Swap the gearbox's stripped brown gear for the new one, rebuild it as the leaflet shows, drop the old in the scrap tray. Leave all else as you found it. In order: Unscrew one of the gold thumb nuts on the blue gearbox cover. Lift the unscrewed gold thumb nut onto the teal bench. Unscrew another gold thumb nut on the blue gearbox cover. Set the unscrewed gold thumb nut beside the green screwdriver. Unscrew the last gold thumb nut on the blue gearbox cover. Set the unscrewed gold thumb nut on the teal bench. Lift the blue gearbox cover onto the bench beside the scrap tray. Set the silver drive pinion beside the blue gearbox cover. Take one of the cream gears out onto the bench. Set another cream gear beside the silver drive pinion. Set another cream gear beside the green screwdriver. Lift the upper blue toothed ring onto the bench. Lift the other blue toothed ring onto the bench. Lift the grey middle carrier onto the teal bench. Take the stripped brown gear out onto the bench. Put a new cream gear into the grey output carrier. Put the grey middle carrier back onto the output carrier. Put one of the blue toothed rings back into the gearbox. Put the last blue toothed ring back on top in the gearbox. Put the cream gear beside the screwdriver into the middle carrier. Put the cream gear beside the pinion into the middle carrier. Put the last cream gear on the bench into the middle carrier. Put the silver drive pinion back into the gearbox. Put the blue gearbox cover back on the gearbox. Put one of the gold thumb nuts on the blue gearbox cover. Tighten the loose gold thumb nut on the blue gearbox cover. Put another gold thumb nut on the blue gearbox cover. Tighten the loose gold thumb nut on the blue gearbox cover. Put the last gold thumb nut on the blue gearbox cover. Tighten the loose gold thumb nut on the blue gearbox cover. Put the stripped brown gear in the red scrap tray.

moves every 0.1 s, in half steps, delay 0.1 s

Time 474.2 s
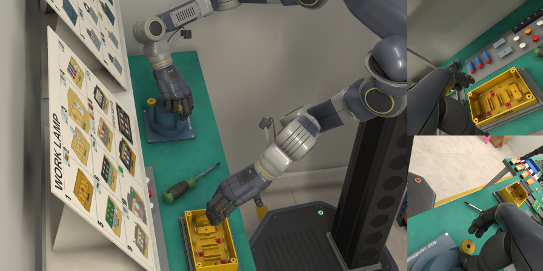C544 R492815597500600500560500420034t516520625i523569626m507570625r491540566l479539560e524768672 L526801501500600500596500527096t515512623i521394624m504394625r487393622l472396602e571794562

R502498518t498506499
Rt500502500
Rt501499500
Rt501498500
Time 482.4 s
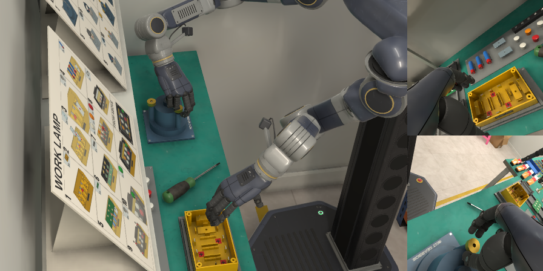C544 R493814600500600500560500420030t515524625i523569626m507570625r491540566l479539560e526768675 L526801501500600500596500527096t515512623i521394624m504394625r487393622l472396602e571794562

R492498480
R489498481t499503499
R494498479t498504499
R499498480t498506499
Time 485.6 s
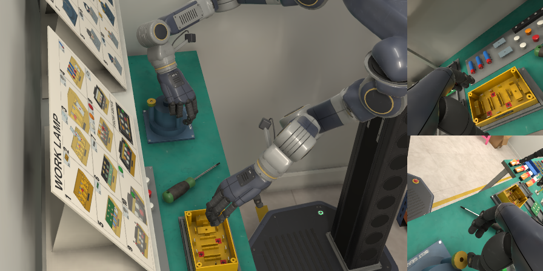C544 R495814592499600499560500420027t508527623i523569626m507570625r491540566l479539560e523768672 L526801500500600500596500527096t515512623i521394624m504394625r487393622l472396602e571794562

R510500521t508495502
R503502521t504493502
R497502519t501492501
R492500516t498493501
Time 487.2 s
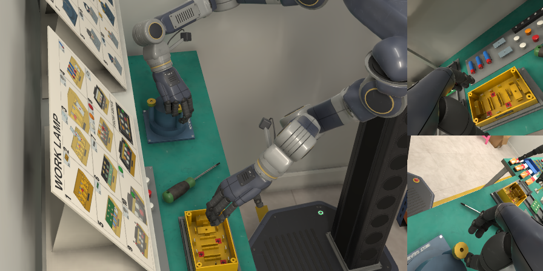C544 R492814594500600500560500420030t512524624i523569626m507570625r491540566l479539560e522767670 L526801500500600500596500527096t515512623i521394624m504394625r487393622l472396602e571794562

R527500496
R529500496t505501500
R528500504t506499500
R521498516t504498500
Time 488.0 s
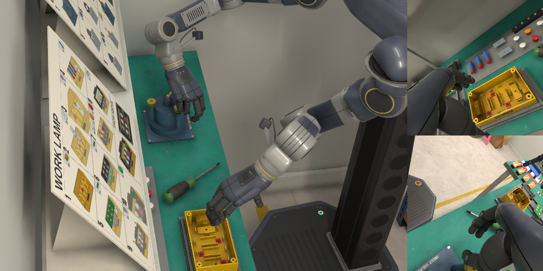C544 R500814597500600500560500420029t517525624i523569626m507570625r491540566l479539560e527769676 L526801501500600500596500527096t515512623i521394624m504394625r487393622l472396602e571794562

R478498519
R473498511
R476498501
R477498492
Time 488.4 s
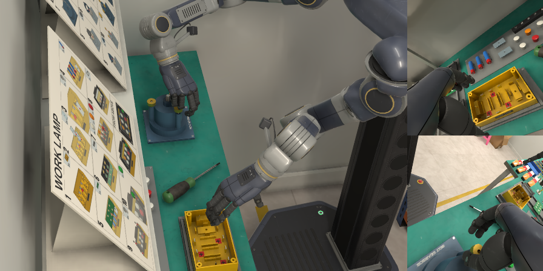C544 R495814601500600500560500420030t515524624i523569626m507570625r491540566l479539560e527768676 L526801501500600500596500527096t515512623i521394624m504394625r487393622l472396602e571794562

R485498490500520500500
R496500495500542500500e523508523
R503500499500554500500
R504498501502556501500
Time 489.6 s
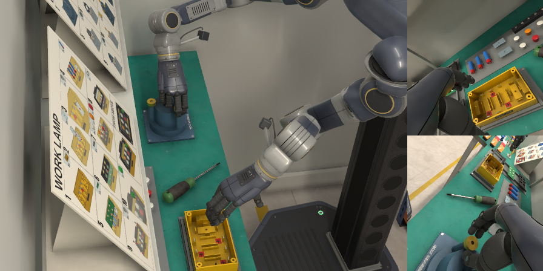C544 R491814600500600500522500403026t516526624i523566625m507568625r491540566l479539560e533771681 L526801501500600500596500527096t515512623i521394624m504394625r487393622l472396602e571794562

R501500498500436500500t499503500m500496500e449474464
R501500498500412500500t500499500i501500500m500499500
R501496498500424500500t502515495i499492497m499494497r499500498l500500499
R503494499500450500500t504531487i498484494m499487493r500500497l500500497
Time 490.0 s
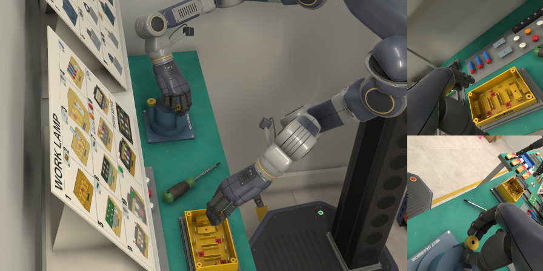C544 R491814600500600500562500421020t515528624i524564625m507564625r491540566l479539560e524767674 L526801501500600500596500527096t515512623i521394624m504394625r487393622l472396602e571795562

R503494499500470500500t505537482i497480492m499483492
R503496499502480501500t504534484m499485493r500500497
R503498499502490501500t504534484i496479492r500500497l501500498e489488491
R503498499t504531486i496481493m500487494l501501498
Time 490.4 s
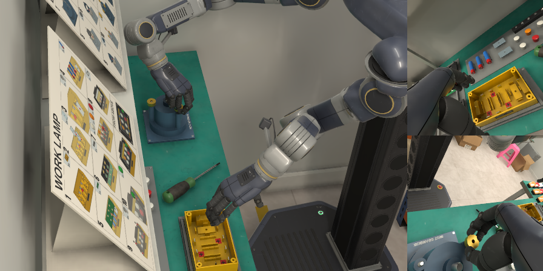C544 R491813600500600500581500442014t515533623i525562625m506561623r490540563l479539557e519764668 L526801501500600500596500527096t515512623i521394624m504394625r487393622l472396602e571795562

R503498499500500500500t503527489i496484494m501488495r500500497l501501498
Rt502522492i497487496m501491497r500500497l500500498
R503496499t501516495i497490497m500494498l500500498
R503486499t501514496i497491497m500495498r500501497l500500498
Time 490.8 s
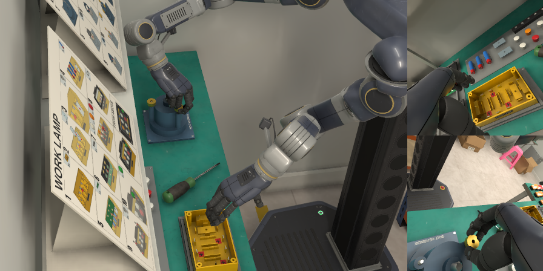C544 R491813600500600500582500443014t515532623i525562625m506562624r491540560l479540554e518763668 L526801501500600500596500527096t515512623i521394624m504394625r487393622l472396602e571794562

R503474499t501512496l500501498
R503474499m500496498
R502480497500504500500t501511497i498492498m500496499r499501499l500501499
R503486488500514500500m500497499
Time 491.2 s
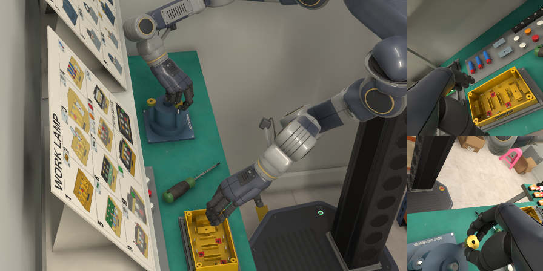C544 R491810600500600500582500443016t515531623i524562625m506562624r491541557l479541552e518762668 L526801501500600500596500527096t515512623i521394624m504394625r487393622l472396602e571794562

R504494476500524500500t500510497r499502499l500501499
R506516466500532500500m501497499
R507534457500536500500e510522499
R507546454500536500500t501509498
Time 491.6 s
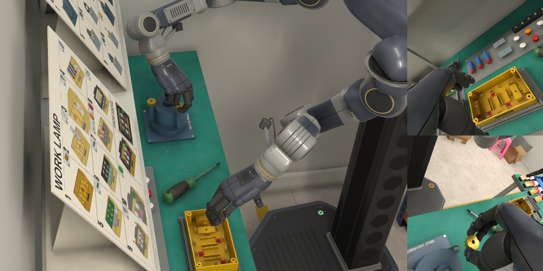C544 R492809596500600500572500430016t515531623i524562626m506562624r490542556l478542551e519764669 L526801501500600500596500527096t515512623i521394624m504394625r487393622l472396602e571794562

R507552454499536502500
R508556452499538502500
R508554452499538502500
R508552455500536500500e512528489
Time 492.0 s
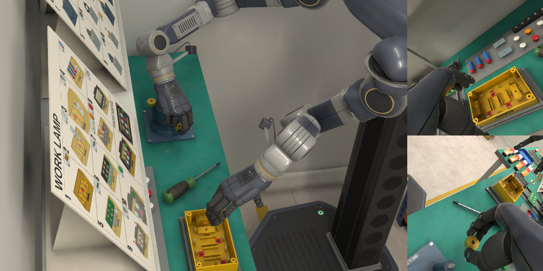C544 R493819587500600500552500415017t515530624i524562626m506562624r490543556l478542551e522771668 L526801501500600500596500527096t515512623i521394624m504394625r487393622l472396602e571794562

R506548458500532500500
R505536467499524502500
R504524479499516502500t501510497i499493497m500498499
R504510491499508502500
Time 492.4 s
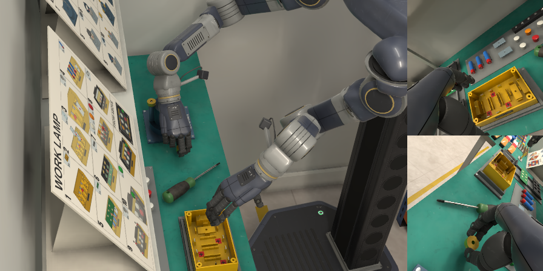C544 R494831577501600500529500404017t515530624i524562626m506562624r490543556l478542551e525777665 L526801501500600500596500527096t515512623i521394624m504394625r487393622l472396602e571794562

hold
Ri498493498m500497499
R503500499
hold
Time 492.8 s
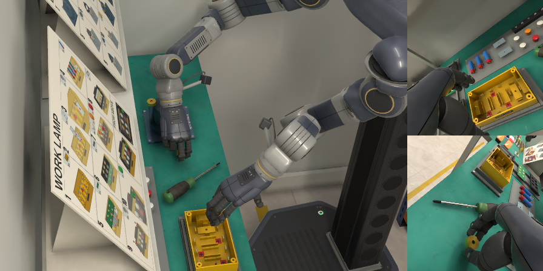C544 R494833576500600500524500403017t515531624i524562625m506562624r490543556l478542551e526778665 L526801501500600500596500527096t515512623i521394624m504394625r487393622l472396602e571794562

R502508501
R501516503502502501500
R501518503
R502514501
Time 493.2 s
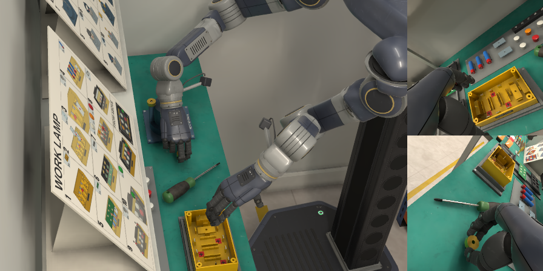C544 R494835576500600500524500403017t515531624i524562625m506562624r490543556l478542551e526779665 L526801501500600500596500527096t515512623i521394624m504394625r487393622l472396602e571794562

hold
hold
hold
Rt501505499i499496499m500499500
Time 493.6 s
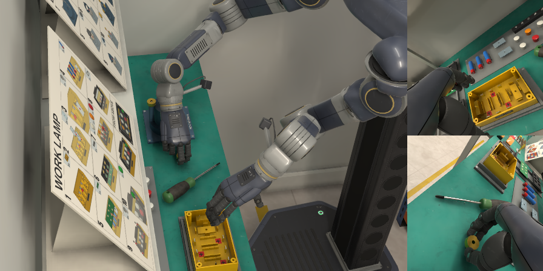C544 R494837576500600500523500403017t515531624i524562625m506562624r490543556l478542551e527779664 L526801501500600500596500527096t515512623i521394624m504394625r487393622l472396602e571794562

R503500499500502500500t500499500i500499500m500499500
R503498499t500498500i500502500m500502500
R503496499500498500500t500497500i500503500m500503500
R502486501t500497500i500504500m500504500
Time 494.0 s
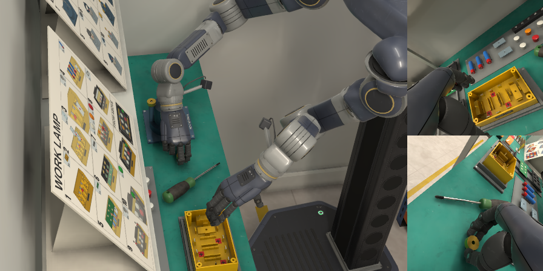C544 R494837576500600500522500403019t514529624i524563626m506563625r490543556l478542551e527780665 L526801501500600500596500527096t515512623i521394624m504394625r487393622l472396602e571794562

R500476500500500500500t500497500i500504500m500504500
R501476498500502500500i500504500r500499502l500499501
R503480499500506500500t500498500m500502500r501497503l501497503e494490508
R499474504500516500500m500502501r500498506l500499504e499488516
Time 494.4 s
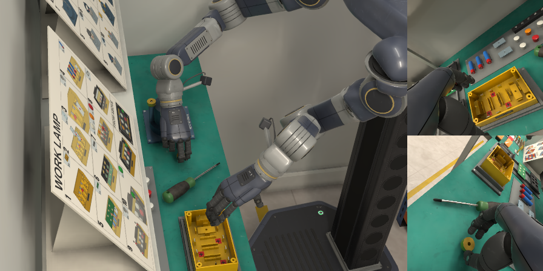C544 R494833576500600500523500403027t514526624i524568625m506568624r490542556l478542551e526778665 L526801501500600500596500527096t515512623i521394624m504394625r487393622l472396602e571794562

R496466507500524500500r500499504l500499503
R493464510500530500500r500500503l500501504
R494468513500534500500r500500502l501499504
R492472516500536500500r500500502l501499504
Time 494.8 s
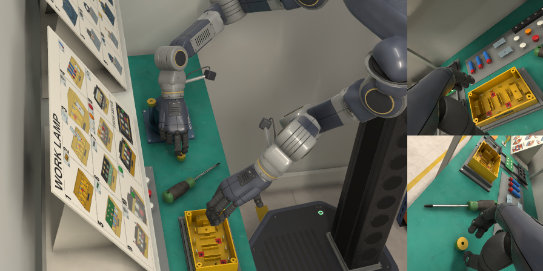C544 R493827577500600500506500400030t514525624i524569625m506569625r490540562l478540555e527776669 L526801501500600500596500527096t515512623i521394624m504394625r487393622l472396602e571795562

R491476518500536500500r500500502
R488478518500536500500r500500502e513494521
R488480518500536500500r500500502e511494519
R489482519500536500500r500500502e513498516
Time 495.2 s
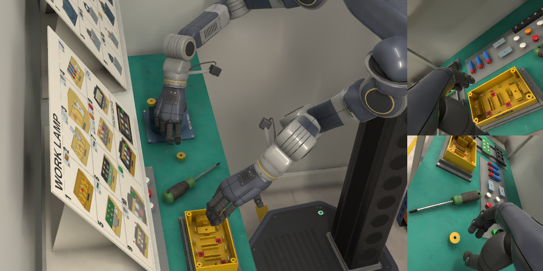C544 R490821581500600500479500402030t514524624i524569625m506569625r490540564l479539559e531775675 L526801501500600500596500527096t515512623i521394624m504394625r487393622l472396602e571794562

R489484519502536501500e513502513
R488486518502536501500e512504511
R487486520500536500500e512506508
R487486520500536500500e511506505
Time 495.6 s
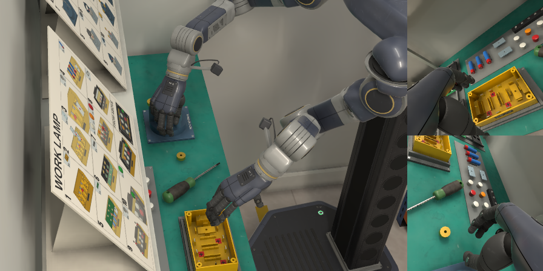C544 R488818585500600500456500410030t514524624i524569625m506569625r490540566l479539559e533776678 L526801501500600500596500527096t515512623i521394624m504394625r487393622l472396602e571795562

R488488521500536500500e511508502
R489488519500534500500e507508500
R488488521502534501500e504508498
R487486520502536501500e503508495
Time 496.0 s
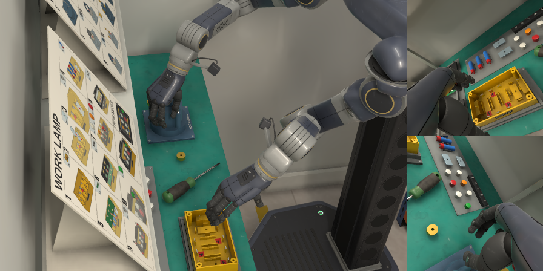C544 R484815590500600500431500427030t514524624i524569625m506569625r490540566l479539559e536777679 L526801501500600500596500527096t515512623i521394624m504394625r487393622l472396602e571795562

R487486520500536500500e502508494
R488488518500536500500e499506494
R488488521502536501500
R488488521502536501500
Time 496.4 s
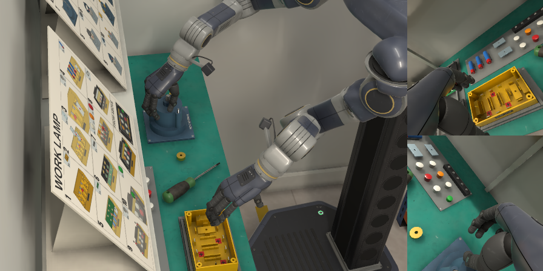C544 R481813595500600500414500449030t514524624i524569625m506569625r490540566l479539559e537779678 L526801501500600500596500527096t515512623i521394624m504394625r487393622l472396602e571795562

R488488518500534500500
R488488518500534500500
R488488521502536501500
R488486521502536501500
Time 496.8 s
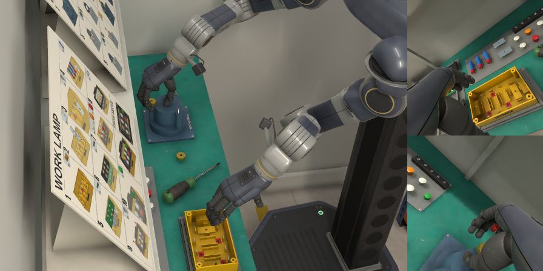C544 R477810600500600500404500474030t514524624i524569625m506569625r490540566l479539559e536781675 L526801501500600500596500527096t515512623i521394624m504394625r487393622l472396602e571794562

R487486520500536500500e483494486
R487488520500536500500
R489488519500534500500
R492490516501528498500
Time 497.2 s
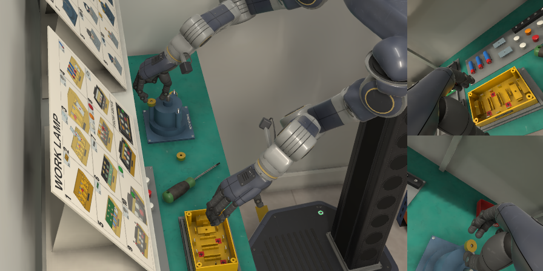C544 R474808604500600500400500501030t514524624i524569625m506569625r490540566l479539559e533780672 L526801501500600500596500527096t515512623i521394624m504394625r487393622l472396602e571794562

R492492512503520499500
R497494505502512501500
hold
hold
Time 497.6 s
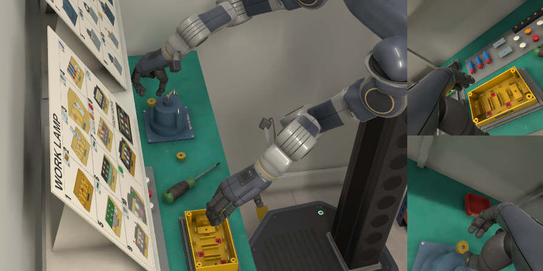C544 R472806607500600500401500517030t514524624i524569625m506569625r490540566l479539559e531780670 L526801501500600500596500527096t515512623i521394624m504394625r487393622l472396602e571794562

R503522499500498500500
R503542499
R503542499e515514503
R503530499e509508504
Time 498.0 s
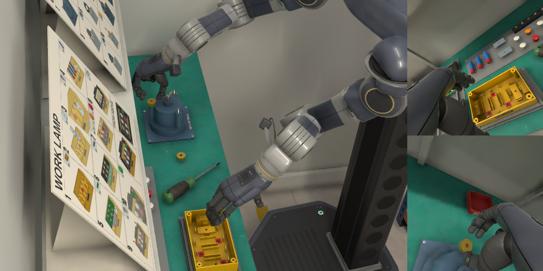C544 R472811607500600500401500517030t514524624i524569625m506569625r490540566l479539559e533782670 L526801501500600500596500527096t515512623i521394624m504394625r487393622l472396602e571794562

R503516499
hold
hold
hold
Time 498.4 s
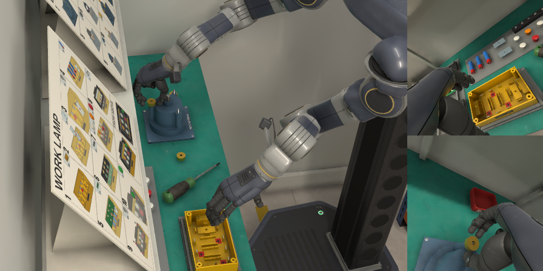C544 R472815607500600500401500517030t514524624i524569625m506569625r490540566l479539559e535784670 L526801501500600500596500527096t515512623i521394624m504394625r487393622l472396602e571795562

Rt501504501i500495500m500495500
R502498501500498500500
R500498500500494500500i500494500m500495500
R501498498500486500500t500501500i500499500m500499500
R501500498500454500500t501511497i499495499m500495498r500500499l500500499
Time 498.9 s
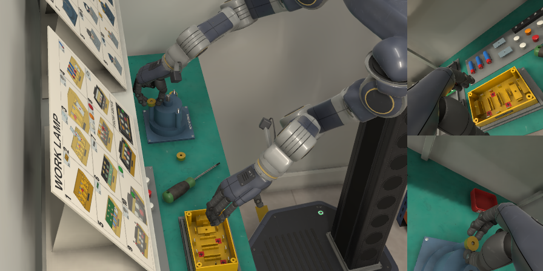C544 R472815607500600500401500513022t515527625i524564626m506564625r490540566l479539559e535784671 L526801501500600500596500527096t515512623i521394624m504394625r487393622l472396602e571795562

R503500499500420500500t502522493i498490497m500490496r500500497l500500497e529474558
R503498502500406500500t503529489i498487495m500487494
R501498503499404502500t501526490m500489495r500500497l501501497
R499498502497406501500t500524491i498489496m499488495r500500497l501501498
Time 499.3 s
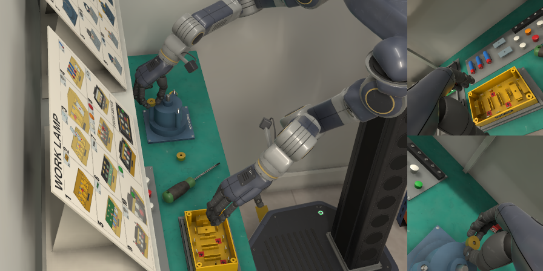C544 R473816607501600501406501465015t517532624i523561625m506562625r490540564l479539557e539779680 L526801501500600500596500527096t515512623i521394624m504394625r487393622l472396602e571794562

R499496502499410502500t499523492i498490497l501501498
R499496502499412502500t499521492i498491497m499489496r500500497l500500498
R497496501497410501500t498519493i499491497m500491496r500500497l500500498
R497496501497410501500t498516495i499493498m501493498l500500498
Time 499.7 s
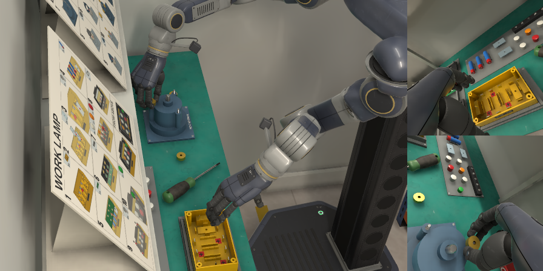C544 R473816607500600501456501410015t517532624i523561625m505562625r490540560l479540554e538771685 L526801501500600500596500527096t515512623i521394624m504394625r487393622l472396602e571794562

R498496499497438501500t497513496i499494499m501494498r500501498l500501498
R498496499499474502500t497512496i499495498m500495498r500501498
Rt496510497i499496499m500496498
Rt496508498i500497499r499501499l500501499
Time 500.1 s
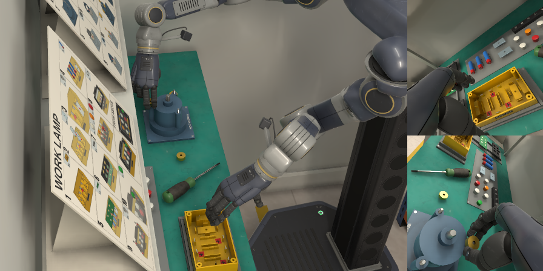C544 R473815607500600500491500400016t517531624i523561625m506562625r490540558l479541552e532769681 L526801501500600500596500527096t515512623i521394624m504394625r487393622l472396602e571794562

Rt496506498i500497499m500496499
Rt499503499i500499499m500498499r500501500
Rt501500500i499500500m499500500r501499500l500499501
Rt501499500i499502500m500502500
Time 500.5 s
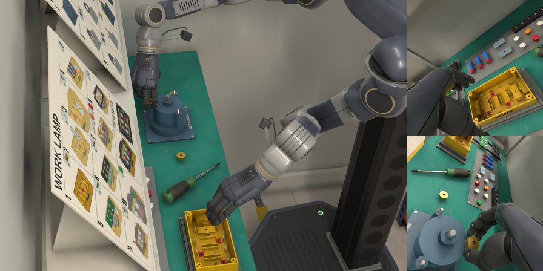C544 R473815607500600500492500400018t517530624i524562625m507563625r490541557l478542551e532769681 L526801501500600500596500527096t515512623i521394624m504394625r487393622l472396602e571794562

Rt500498500i500503500m500503500
Rt499497500i500504500m500505500
Rt498496500i500505500r500499502l501499502
Rt498496500m500503500r499501505l501498503
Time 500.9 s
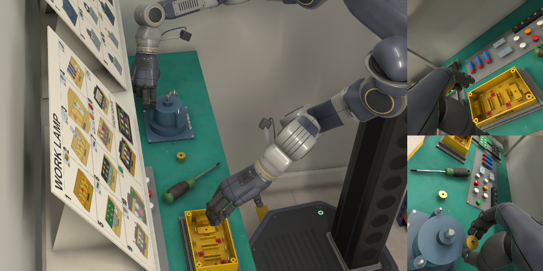C544 R472815607499600500492500400024t518527624i524565625m506567625r491540557l478541552e532769681 L526801501500600500596500527096t515512623i521394624m504394625r487393622l472396602e571794562

Rt498498500i500503500r499500505l501499505
Rr500499504
R504498498r500500502l500500503
R510498492r500500502e499494502
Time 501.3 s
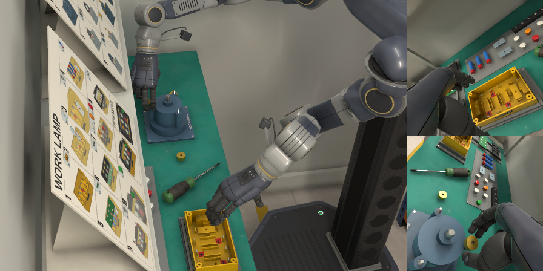C544 R472815607500600500492500400030t516524624i523569625m506569625r490539563l479539557e532769681 L526801501500600500596500527096t515512623i521394624m504394625r487393622l472396602e571795562

R518498488r500500502l500500502
R508498488r500500502
R491500489
R481500492r500501501
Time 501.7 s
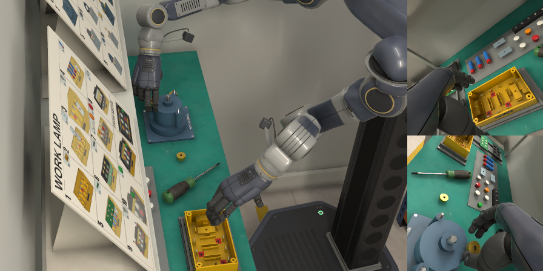C544 R474815605500600500492500400031t516523625i523569625m506569625r490540565l479539559e532768681 L526801501500600500596500527096t515512623i521394624m504394625r487393622l472396602e571794562

R480498494t498502499
R482498491500500500500t496505499
R486498486t496506499
R492498483t497508499
